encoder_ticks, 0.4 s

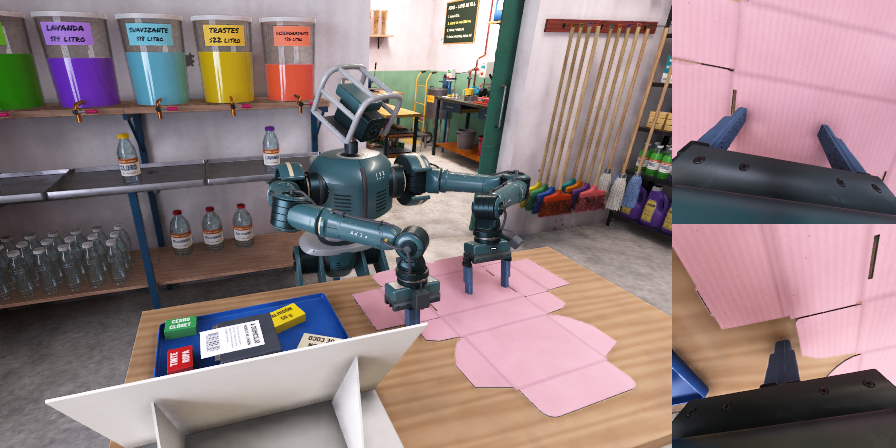R joints 101 11 -102 62 98 -81 47, 592 -54 863, 14 2 -99, -4 100 1, 0. L joints 94 51 -87 108 83 -87 56, 487 219 867, 23 0 -97, -1 -100 0, 100. Torso joints 254. Base. Camera 1210 -424 1429, -87 27 -40, 30 95 0
3193,2175,888,2750,3169,1131,2586,0,3113,2633,1053,3275,2990,1060,2686,100,254,0,0,2048

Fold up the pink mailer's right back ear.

3192,2150,893,2736,3169,1125,2598,0,3102,2637,1049,3276,2992,1069,2688,100,253,0,0,2048
